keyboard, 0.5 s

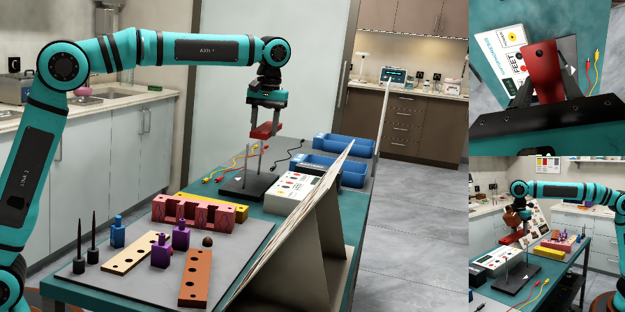R 111 270 1364, 0 100 0, -95 0 30, 49. Camera 480, 2 25 97, 100 -10 0

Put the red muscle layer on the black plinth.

> a22 f6 w52 x19
